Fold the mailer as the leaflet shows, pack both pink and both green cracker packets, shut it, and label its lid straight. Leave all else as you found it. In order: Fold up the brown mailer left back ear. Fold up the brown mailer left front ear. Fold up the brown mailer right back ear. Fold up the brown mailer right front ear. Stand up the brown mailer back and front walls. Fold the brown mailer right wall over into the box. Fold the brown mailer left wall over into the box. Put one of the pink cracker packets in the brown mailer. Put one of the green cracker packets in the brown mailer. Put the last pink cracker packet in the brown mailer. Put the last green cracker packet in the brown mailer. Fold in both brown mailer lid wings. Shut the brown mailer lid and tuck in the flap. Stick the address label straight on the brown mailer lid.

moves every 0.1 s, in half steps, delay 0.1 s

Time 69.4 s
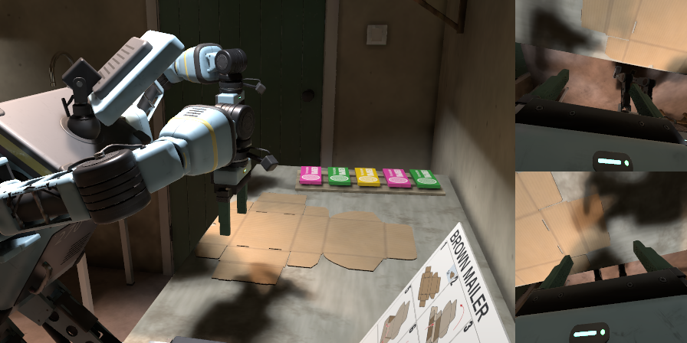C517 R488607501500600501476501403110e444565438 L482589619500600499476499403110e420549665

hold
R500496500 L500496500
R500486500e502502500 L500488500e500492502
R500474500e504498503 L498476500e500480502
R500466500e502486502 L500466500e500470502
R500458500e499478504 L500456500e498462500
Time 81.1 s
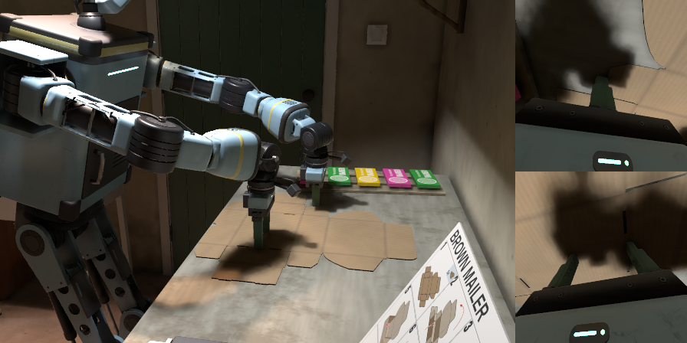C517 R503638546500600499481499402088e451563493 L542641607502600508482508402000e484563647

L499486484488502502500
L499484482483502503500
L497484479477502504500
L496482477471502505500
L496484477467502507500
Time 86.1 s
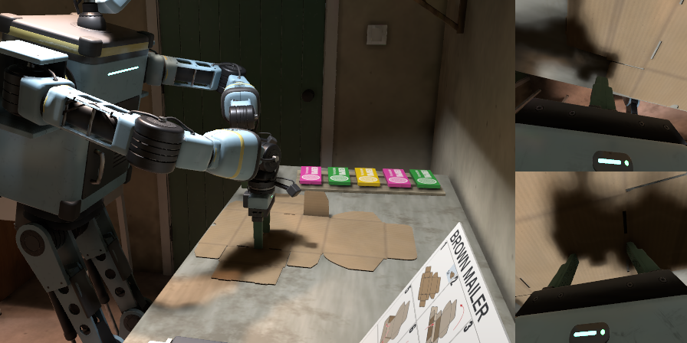C517 R503638546500600499481499402088e451563493 L490629617501600507482507402000e477556687

L502522502
L501558506
L501568506
L502548502
L502526498
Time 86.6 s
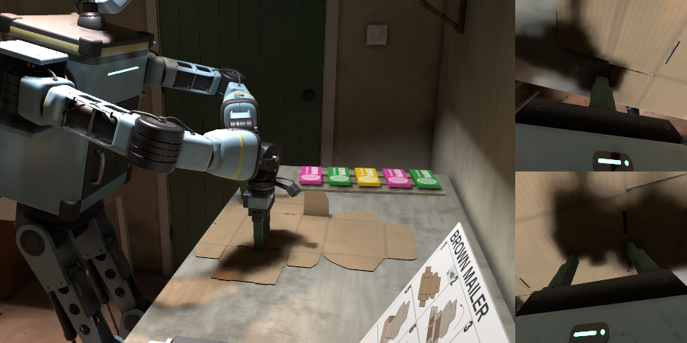C517 R503638546500600499481499402088e451563493 L490640619501600507482507402000e476561686

L502514490
L500512486
L499510480
L500508478
L501502482494500501500
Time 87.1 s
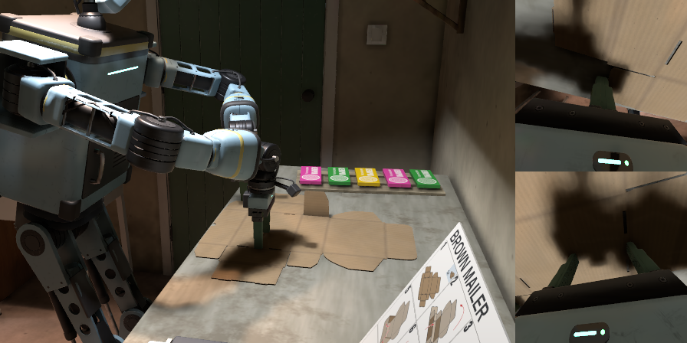C517 R503638546500600499481499402088e451563493 L489640618501600509482509402000e477562684

L501496484490500500500
L500490486486500502500
L501486484479502503500
L501482484473502504500
L501482482469500505500
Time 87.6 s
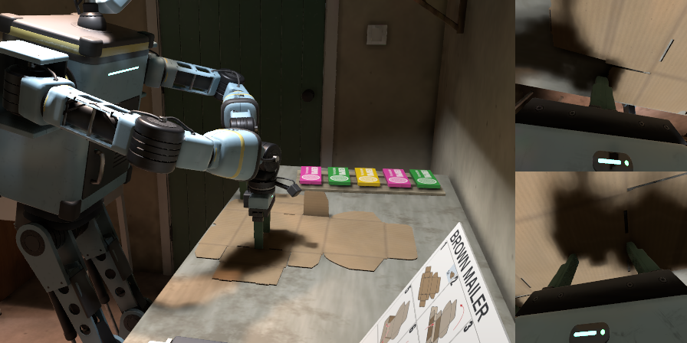C517 R503638546500600500481500402088e451563493 L489637617499600496482496402000e474561690

L499484482465500507500e473494544
L497486479460502508500e471496544
L498486477458502508500
L498486475463502506500
L498488471467500507500
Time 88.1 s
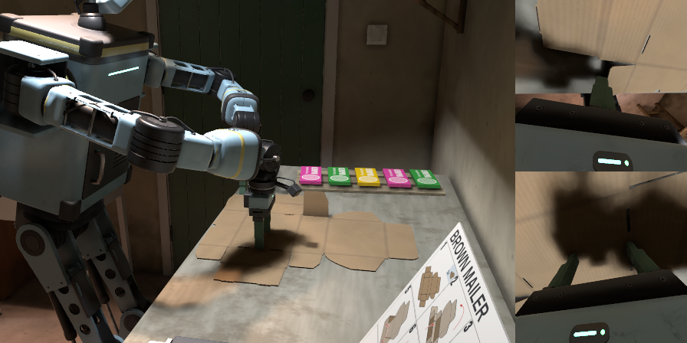C517 R503638547500600500481500402088e451563493 L489633614493593464483464408000e466561702

L497492467475500506500
L497496465
L497496465498500500500
L498498461504500499500
L498496461511500498500
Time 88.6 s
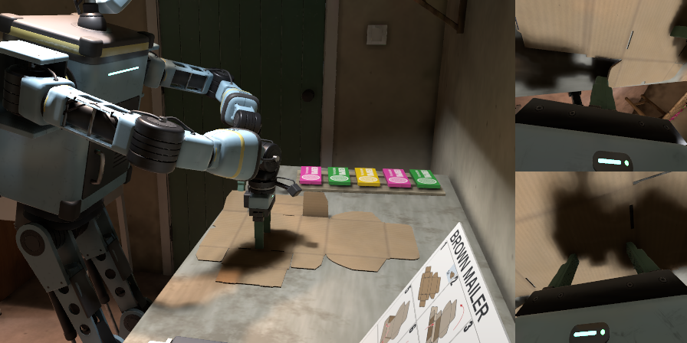C517 R503638547500600500481500402087e451563493 L487631607492590457484456412000e467562700

L498486459513500496500
L495488453515500496500
L494498448517500497500e540496438
L494512450517500497500e537500431
L495526453517500497500e534508428
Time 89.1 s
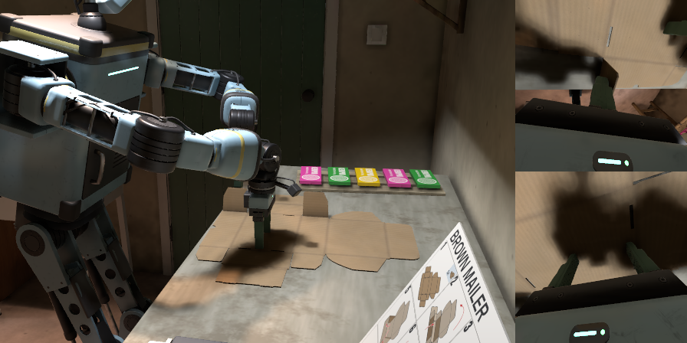C517 R503638547500600499481500402087e451563493 L485630595495595470482470406000e476562685

L496534461514500498500
L498532473
L500528486
L501526492
L501518496
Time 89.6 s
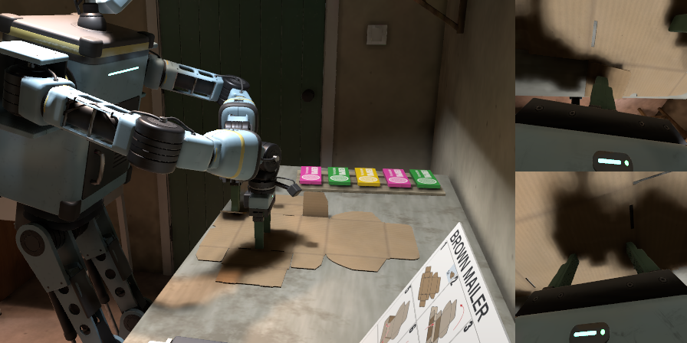C517 R503638547501600499481500402087e451563493 L484638588496597476482476405000e479566675

L502510498
L503492505
L505466517
L508446528
L507442530
